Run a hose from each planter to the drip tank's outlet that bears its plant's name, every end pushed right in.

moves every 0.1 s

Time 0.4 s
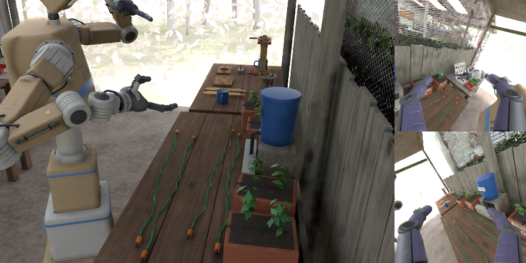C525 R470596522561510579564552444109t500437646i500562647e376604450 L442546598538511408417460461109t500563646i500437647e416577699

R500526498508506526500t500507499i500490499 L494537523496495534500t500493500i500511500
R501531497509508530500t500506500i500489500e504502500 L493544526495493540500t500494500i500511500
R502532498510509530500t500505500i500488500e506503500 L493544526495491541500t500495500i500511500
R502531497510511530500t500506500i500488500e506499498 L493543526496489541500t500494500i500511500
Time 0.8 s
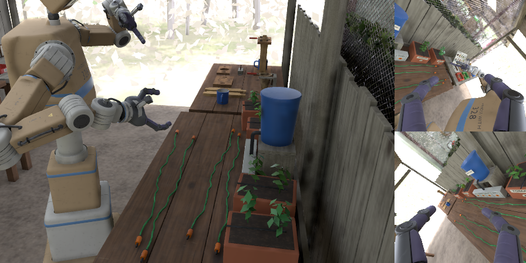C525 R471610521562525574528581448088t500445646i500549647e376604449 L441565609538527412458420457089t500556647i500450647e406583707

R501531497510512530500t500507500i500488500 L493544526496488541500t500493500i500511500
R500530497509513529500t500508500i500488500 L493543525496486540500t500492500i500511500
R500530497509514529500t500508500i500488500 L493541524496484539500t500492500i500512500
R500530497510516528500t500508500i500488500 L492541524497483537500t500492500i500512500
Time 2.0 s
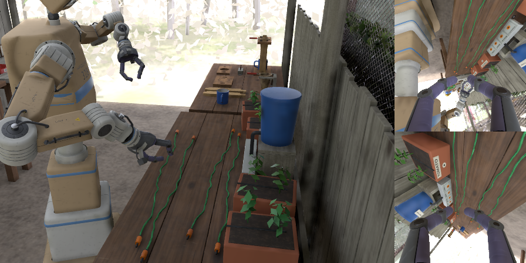C525 R472649515556568546418554519022t500478645i500516645e391599445 L431619642527573438596477515010t500518643i500492642e376585720

R496522496508525521500t500499501i500508502 L488534523500469529500e491495502
R496521495508526520500 L488533523501468527500e492497502
R496520495507527519500t500494502i500510503 L487532523501468526500e496496501
R495519495507528518500 L486531523502466525500e496498501
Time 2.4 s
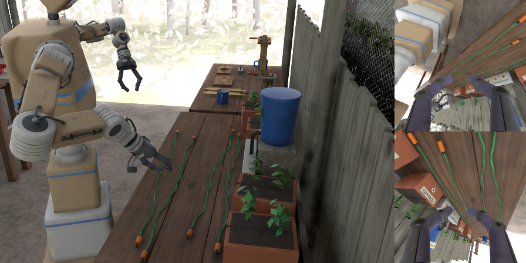C525 R471657514552578536420530552028t500477646i500521646e401595444 L427633651523583449584510553028t500523646i500478646e371583721

R494517495506528517500 L486529522503465523500e500498500
R493517495506529516500 L485529522503464522500e499500500
R493516494506530515500 L485528522503463521500e500498500
R492515495505531514500 L484528522504462520500e502498500
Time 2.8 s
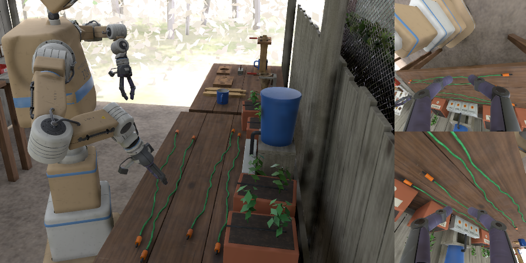C525 R469665511545586523445507583030t500476646i500523647e410598447 L421646660517592463539528588029t500523646i500478646e370582721

R491514495504531513500e523517515 L484526522505462517500e503500500
R492514495504531512500e527509514 L484525522506462515500e502503499
R491514494503532511500e529505515 L483525522507460515500e503502499
R491512494502532509500e529504517 L482523521507460513500e505501499
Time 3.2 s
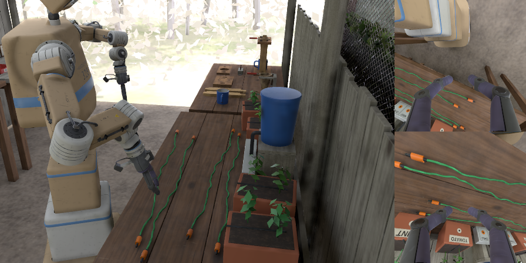C525 R465673508536593507493495600030t500476646i500523647e420603453 L414659672509598481471520593029t500523646i500478646e371582721

R490511494502533509500e533497517 L482523521508460511500e504501498
R490511495501533508500e538487517 L482523521508459509500e506501499
R490510494500534507500e541480519 L481522521509459508500e507502499
R490510493499535505500e540479522 L481521521510459506500e508504498
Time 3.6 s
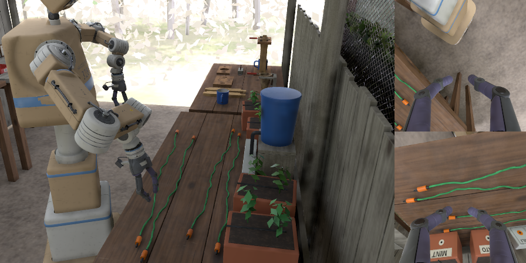C525 R461678506527596494541495591030t500476646i500523647e435598459 L406669682502600498421503562029t500523646i500478646e372583721

R489509492498534504500e535482525 L481520520511459504500e510504499
R488508493498534503500e532485527 L480520520511459502500e510503497
R488508493497534502500e527489527 L481520520512460501500e512506498
R489508492496533501500e523492527 L481519520512461500500e513506497
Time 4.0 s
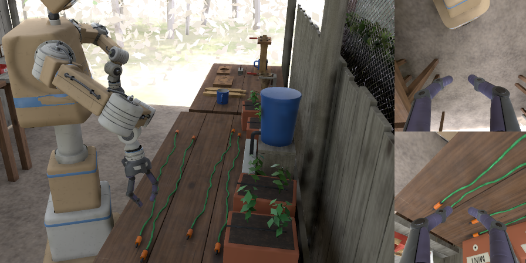C525 R456682503517596479580499560030t500476646i500523647e448592470 L398679691496599514400495506029t500523646i500478646e376584720

R490507493496530500500e519494526 L482517518512464498500e511507496
R492505495497523499500e515495521 L486513514510472497500e507507496
R494503497497516499500e511495516 L489509509507481498500
R495501498498509500500e507496510 L494504504504489499500
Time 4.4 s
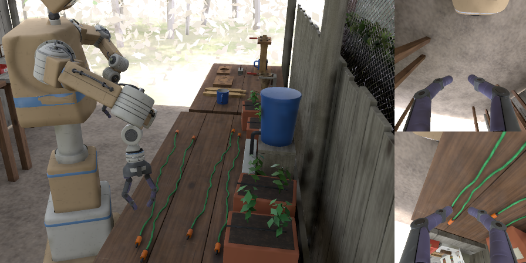C525 R453684501511595471594500534030t500476646i500523647e455590478 L393684697492597524405499470029t500523646i500478646e378587719

R497500499500504500500e503497505
Re501498501
hold
hold
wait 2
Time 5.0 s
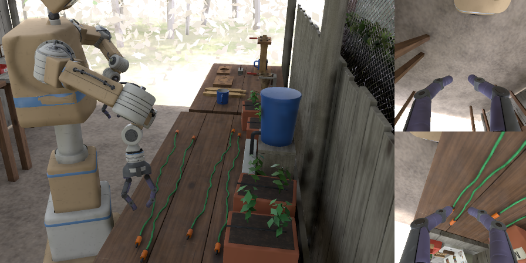C525 R453684501510595471595500532030t500476646i500523647e456589479 L393684697491596525405500468029t500523646i500478646e379587719

R499498499 L498498499
hold
L499498499
hold
hold
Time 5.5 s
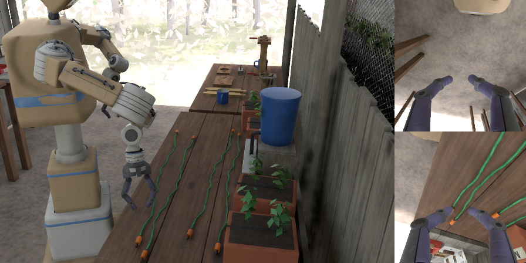C525 R453684500510595471595500532030t500476646i500523647e456589479 L393684697491597525405500468029t500523646i500478646e379587719

B501500499
B506501491
B514502478
B523503464
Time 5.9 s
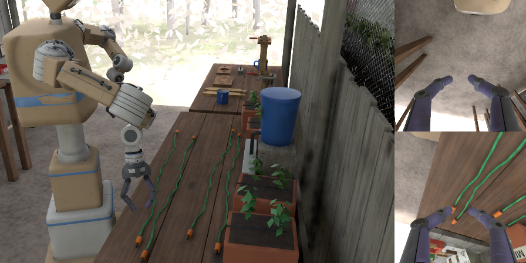C525 R452684499509595471596500529030t500476646i500523647e455589477 L398684697492597525404500471029t500523646i500478646e386587719

B531504452
B538504442
B542504437
B543505434
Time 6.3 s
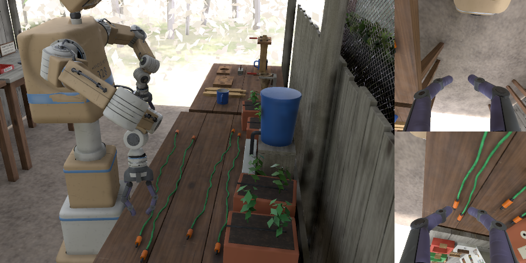C525 R454684492504595469599500513030t500476646i500523647e452589470 L432684696496597526401500487029t500523646i500478646e423587720

R498499499 B541505437
B538504442
B532503451
B525503462
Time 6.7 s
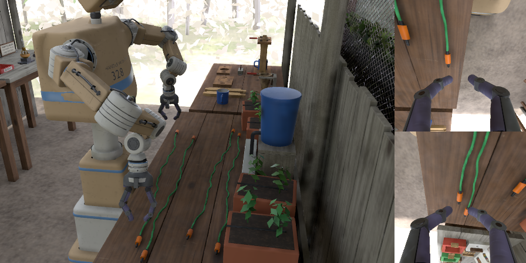C525 R453684484499595469600500496030t500476646i500523647e447589463 L467684689500597526400499504029t500523646i500478646e462587714

B516502476
hold
hold
R498499500 L498499500 B500500500
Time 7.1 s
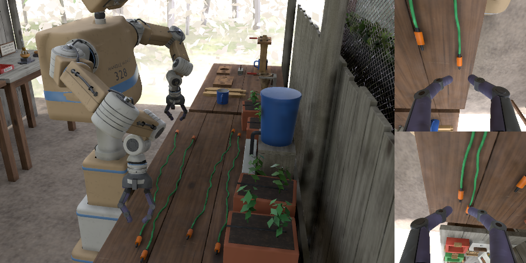C525 R452684482498595469600500492030t500476646i500523647e446589461 L474684686502596526400500508029t500523646i500478646e471587712

R500504499 L503503498500501500500
R501510497500501500500e501502502 L508509496500502500500
R500516496500502500500 L509515494
R499521496 L508520493500502500500
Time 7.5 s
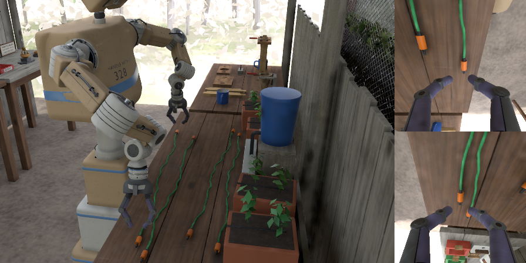C525 R452688481497595469600500490030t500476646i500523647e446590461 L478688685502596526401499510029t500523646i500478646e473590709

R498524497500501500500 L507523494500502499500
R498523498500502499500 L505524496500502499500
R499519500 L502521498500502499500
R499516500501501499500 L500517499499502499500
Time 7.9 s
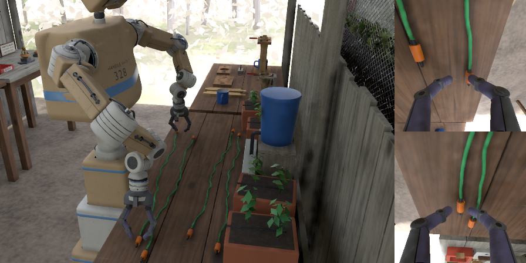C525 R452698480497595469599500488030t500476646i500523647e445596463 L480698683503596527401500513029t500523646i500478646e475595705

R499511500 L499512500
R499507500500501500500 L501510500
L502510500
R500501501500500500500
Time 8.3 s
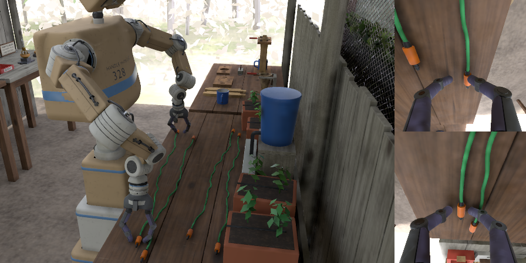C525 R452701480496595470599500487030t500476646i500523646e445598464 L479700683502596527401498514028t500522644i500478646e475596705

L503508499t500502503
Lt500502504
L503507499
L503502499t500502504
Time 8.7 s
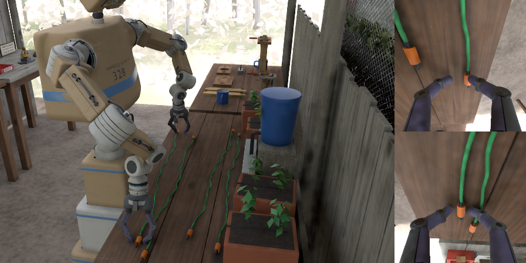C525 R452702480496595470599500487030t500476646i500523646e445598463 L479700683502596527401498514029t500523645i500478646e475596705

L503495499t500502504
R500501501i500501501 L506487495500500498500
L511482489501500498500
L516485483502501498500t500499499
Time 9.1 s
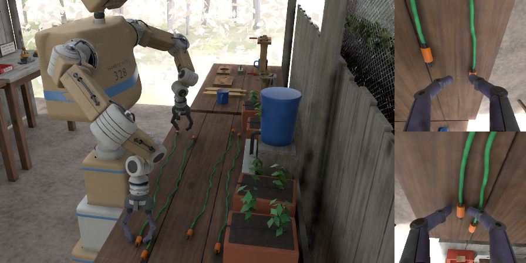C525 R452701480496595469599500487030t500476646i500522646e444598463 L483696681504596526401500515031t500525648i500478646e477595704

L520492479503501498500t500499498e523502475
R499501501t500501500 L522499478t500499498e523504471
Ri500503501 L523503477502500499500
L521509479502500499500
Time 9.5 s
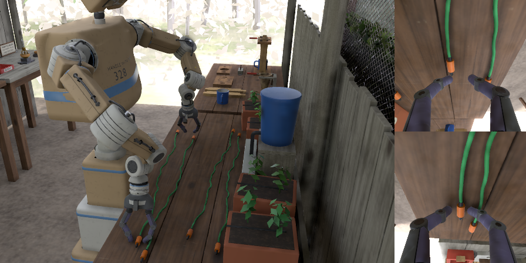C525 R452701480496595469599500487030t500476646i500522646e445598463 L493695670506595530401501515029t500524646i500478646e485597693

Rt500502500 L517514482502501499500
L511518489502501499500
Ri500503501 L504519495502501499500
Rt500502501 L500515499
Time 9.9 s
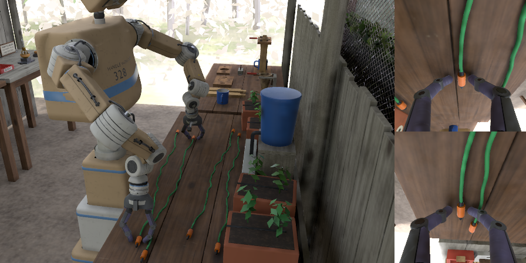C525 R452701480496595470599500487030t500477646i500523646e444598463 L497702667506594533401501517029t500523645i500478646e488602684

Ri500503502 L499512499
Ri500503501 L499512499i500501500
Lt500493499i500513497
Rt500499500 Lt500483494i500526490
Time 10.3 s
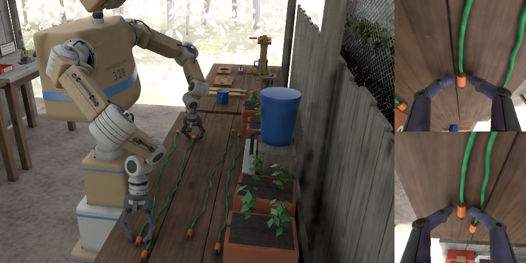C525 R451701480496595470599500487029t500478647i500523647e445598464 L497702667505594534401500517022t500522644i500483644e488602683

Lt500473489i500537481
Rt500506500i500496501 Lt500473489i500530482
R501500501t500506500i500495500 L503504498t500472487i500530480
R501499501 L504500498t500471487i500530480
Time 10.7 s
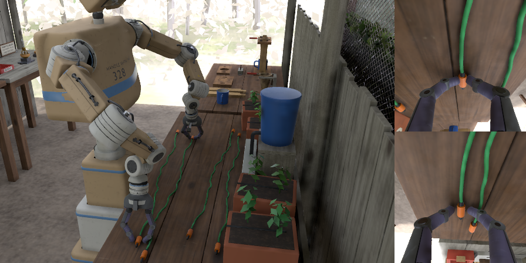C525 R452701480496595470599500487023t500482646i500521647e445598463 L497703666505594533401499517008t500517642i500492641e488603683

Rt500506499i500494499 L502499500i500531480
Rt500506500i500494500 Li500532478
Ri500495500
Rt500505500i500495500
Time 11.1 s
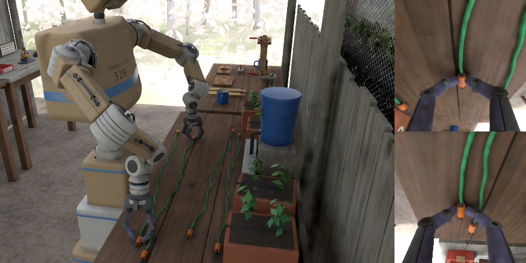C525 R452701480496595470599500487013t500487647i500516647e445598463 L497702666507594533401501517008t500516643i500492642e488602684

Rt500507497i500490496
Rt500519490i500472486
R499500500t500529482i500458472
Rt500525485i500463477
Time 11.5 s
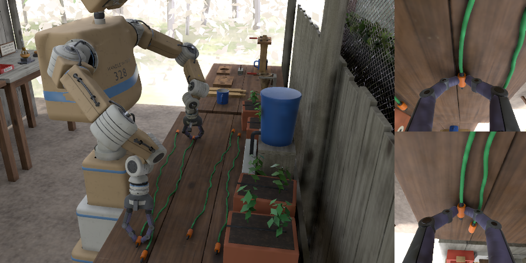C525 R452701480496595470599500487009t500489645i500514646e444598463 L497702666507594533401501517008t500516643i500492642e488602684

Rt500518490i500471484 L498501501
R499498500t500513494i500477489 L498499501
R499490500 L498492501
R500481501500499500500 L500483500500501499500
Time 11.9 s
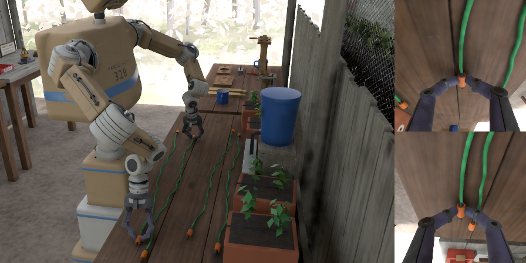C525 R452699480497595470599500487010t500489645i500514646e444597463 L497700666507594533401502517008t500516643i500492642e488602684

R506472502500495500500e507482498 L505474497500505499500t500478489i500528483e510479500
R514469502500491499500 L511469494499510499500t500483493i500521489e515469496
R524470503500487499500t500516492i500475487 L518470490499515499500t500489497i500513495e515468494
R530476505500484499500t500519490i500471484 L523476487500518499500t500490497i500512495
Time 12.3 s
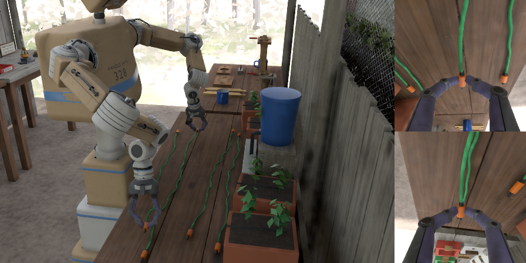C525 R460687481502595470600498502009t500489645i500514646e447589462 L503689663514594530406504533009t500517644i500491643e493591684

R533479505500483498500t500514493i500477489 L527480485500519499500t500489496
R535481505500483498500 L529482484499520499500t500486495i500516493
R535484506501483499500 L529485484499519499500
R536485508501483499500i500478489 L530486483499520499500
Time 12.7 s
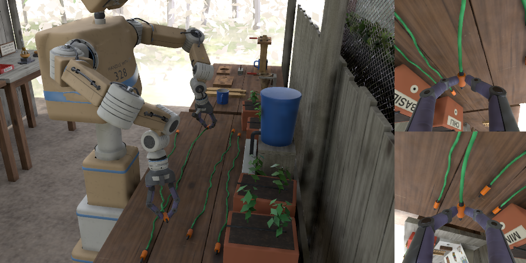C525 R475680483511596473596497527010t500488645i500514646e450584462 L516682656523594523419505559009t500516645i500490643e495585682

R537487510501483498500 L529488480498520499500
R537490513501483498500 L528490477498520498500
R535493517501483498500e513493512 L526493475499520498500
R533495520501483498500 L524497473499520499500
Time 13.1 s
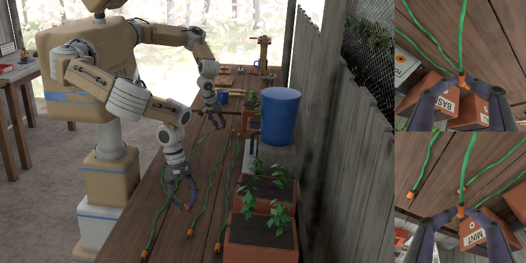C525 R491677489520595478586494550010t500488645i500514646e454580466 L528679645530594514440507580009t500516645i500490643e497582679

R531499523501482498500 L521501470498520499500
R528503526501482499500 L517504469498519499500t500484493i500520490
R525505528502483499500t500516492i500475487 L513507468498519499500t500481491i500524487
R524507530502483498500t500515493i500476489 L510510467498520500500t500482492i500523488
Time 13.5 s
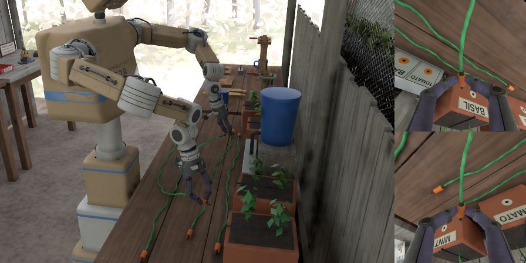C525 R504678500526596485570492571009t500488645i500514646e460581473 L536682631533595502465510593008t500516645i500491643e498584673

R522510530502483498500t500518491i500473486 L509513467498520500500t500481491i500524487
R521512531502483499500t500521489i500469482 L509514467498520500500t500478489i500528484
R522513530502483499500t500524487i500465479e513508525 L510516468498520499500t500475487i500531480
R522514528502483499500t500527484i500461474 L510517471498520499500t500472484i500535476
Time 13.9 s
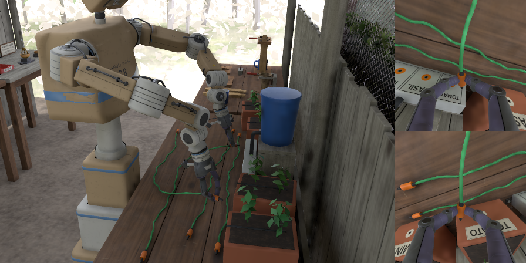C525 R513684512529596494553490584009t500489645i500514646e465585482 L540688618532595492490512599008t500516645i500491643e499588664

R518514522502483499500t500529481i500458470 L509517478498520500500t500469482i500538473
R514515516502483499500t500530480i500456468 L507517484498519500500
R510511509501487499500t500530481 L505512490498515500500
R506507505501491499500 L502508494499510500500
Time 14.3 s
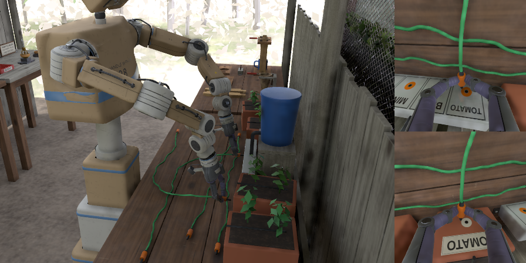C525 R521690519530595503531487594008t500490645i500514646e467589488 L543696610527594481518514597007t500515645i500492643e498593658

R502502503t500527483i500458471 L501503497t500472484i500535476
R499500500t500522488i500465479 Lt500477489i500529483
Rt500516492i500472485 L498498501500500500500t500483492i500521489
R498499500500500500500t500513494i500477489 Lt500487494i500516492
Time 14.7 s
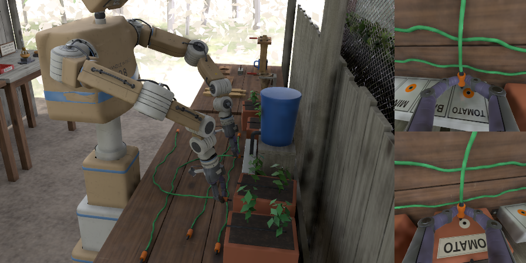C525 R522691520530595504529487595009t500489645i500514646e467589489 L544697609527594481520514597008t500516645i500491643e498594657

R499499500t500514494 Lt500486494i500518492
R500498501t500515493i500476488 L499497502t500485494i500519491
R501498502500499500500 L498496504500500499500
R502498502 L498495505
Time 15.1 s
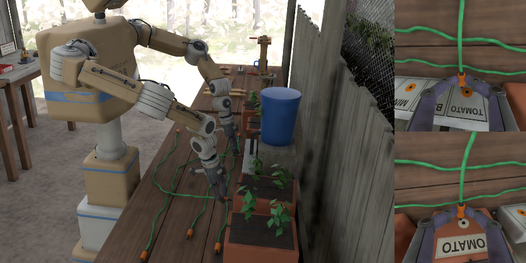C525 R522691520530595504528487595009t500488645i500514646e468590489 L543696610528594481520514597008t500516645i500491644e498593658

R502498502500499501500 L498495506499499499500
R502498502 L498495505499499499500
R502498502 L499495506500499499500
R502499501 L499496504
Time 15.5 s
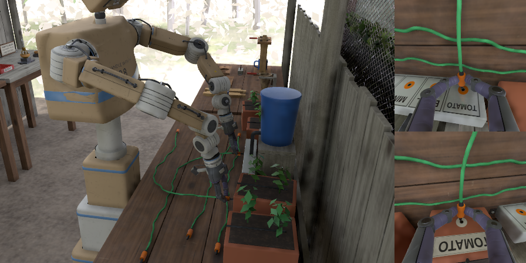C525 R524691521529596505528487595009t500488645i500514646e468590491 L544694613529594480519514597008t500516645i500491644e498592661

R502499501500499500500 L499497503500500499500
R504498500 L502498501
R506498499 L506498499
R508498497 L508498498
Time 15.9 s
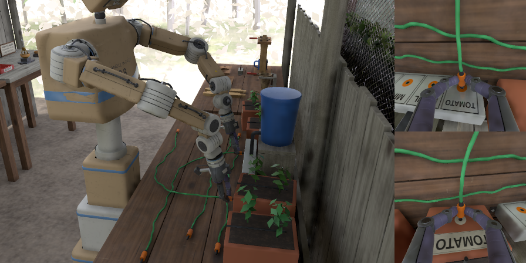C525 R526691521529596505527487595009t500488645i500514646e469590493 L545694613530593480519514597008t500516645i500491644e498592661

R508498496 L508498498
R507498496t500518491i500473486 L509497498t500481491i500524487
R508498496t500521489i500469482 L509497499t500477489i500528483
R507498497t500524487i500464478 L508498499t500474486i500532479
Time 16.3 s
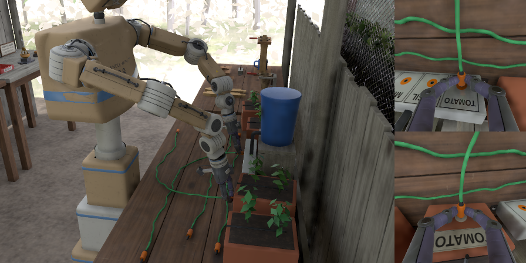C525 R528691520528596505526487596009t500489645i500514646e469591495 L547694613529594480519514597007t500515645i500491644e498593658

R508497496t500527484i500460474 L510497498t500471483i500536474
R509498495t500530481i500457469 L511497498t500469481i500539471
R510498495t500533478i500454464 L511497498t500468480i500540469
Ri500454465 Li500539470
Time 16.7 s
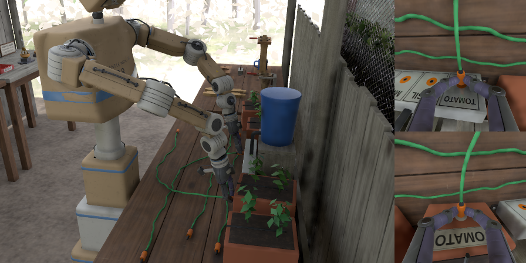C525 R529691520528596506526487596008t500490645i500514645e470591497 L549694612529594480519514597005t500513644i500491643e498593656

hold
hold
L507498499
hold
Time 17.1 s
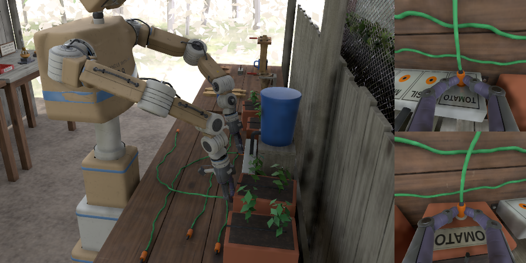C525 R529691520528596505526487596008t500490644i500514645e470591497 L549694612528594480519514597005t500513644i500491643e498593656

R507497496
L506498499
R503497497 L504498499e501497498
R500498499 L500498500
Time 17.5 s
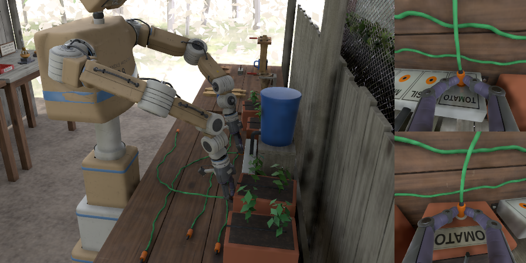C525 R530691520528596505526487596008t500490644i500514645e470591497 L549694612529594480519514597005t500513644i500491643e499593656

R498498500 L497498500
R496498501 L495498500
L495498500
R496498500t500531480i500455467 Lt500474485i500536475
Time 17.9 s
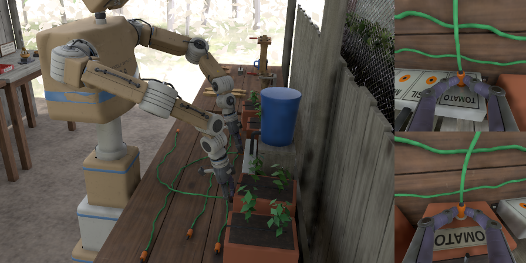C525 R529691520529596505527487595008t500490644i500514646e469591495 L549694612530593480519514597005t500513644i500491643e499592658

Rt500526484i500461474 Lt500476487i500533478
R496498500t500521489i500468482 Lt500473484i500537473
Lt500470482i500540469
Rt500525486i500462477 L495499500
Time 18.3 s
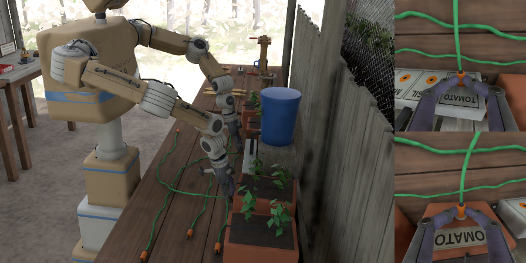C525 R529691520529595505527487595009t500489645i500514646e469591494 L549693612530593480519514597002t500510642i500491644e499591659

Rt500529482i500459472 L494500500t500472483
Rt500532479i500455467 L493501499
Rt500533478i500454465 L491501500
L490501500t500474484i500541467
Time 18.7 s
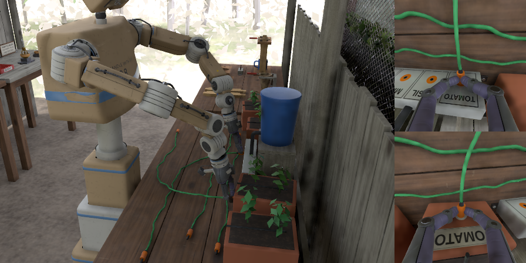C525 R529691520529595505527487595008t500490645i500514646e469590494 L549693613531593480519514597001t500509642i500491644e499591659

L489502500
L488502500
L487502500
L486502500
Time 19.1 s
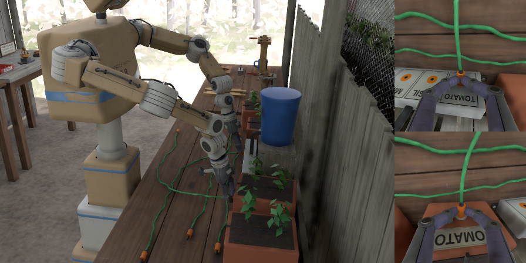C525 R529691520529595505527487595008t500490645i500514646e469590494 L548693612532593480519514597000t500509642i500492644e499591660

L485502501
L484503501
L485504501
L483504502
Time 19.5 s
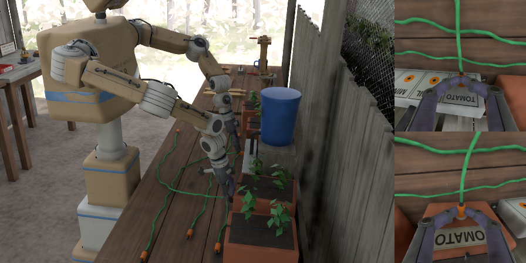C525 R529691520530595505527487595008t500490645i500514646e469590494 L545693613531593480519514597000t500508642i500498641e499590662

L483506502t500476485i500534474
L490501501t500478487i500529479
L490500502t500506504i500492506
L492499501t500504504i500495505
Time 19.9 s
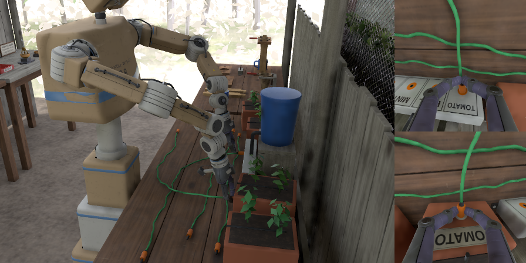C525 R529691520530595505527487595008t500490645i500514646e469591494 L541694613530593480519514597000t500509643i500497642e499591664

L495499501t500502503i500496504
Lt500498501i500500502
L498499500t500496500i500502501
Lt500495500i500502501
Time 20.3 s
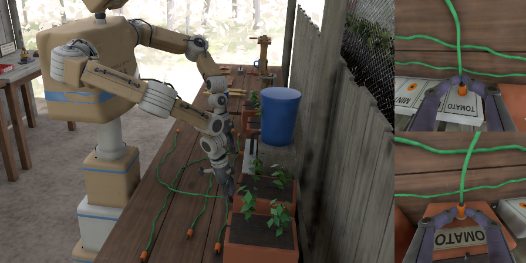C525 R529691520530595505527487595008t500490645i500514646e469591494 L540694614530593480519514597000t500510646i500495646e498591664

Lt500495500i500503501
R498498500500500500500 L499498500t500493499i500504500
Lt500494497i500505498
Lt500479489i500526485
